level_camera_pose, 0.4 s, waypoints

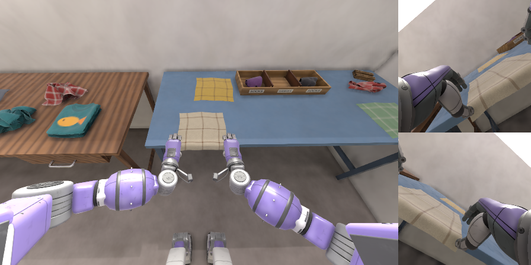R 129 568 338, 1 78 63, 0 -63 78, 47, tips 15 16 124, 21 78 126, 4 77 125, -13 79 122. L -99 567 334, 0 78 63, -1 63 -78, 48, tips 15 -16 124, 21 -78 125, 4 -79 126, -13 -79 122. Base. Head 0 54. Camera 601, 0 81 59, 100 0 0
R532642335501578563500437578047t500500500i500500500m500500500r500500500 L475642334500578563499563422048t500500500i500500500m500500500r500500500 B500500500 E500500

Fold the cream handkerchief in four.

R533647334501561579500421561059t500493500i500507500m500509500r501508500 L475646333499561579500579439060t500508500i500493500m501493500r500493500
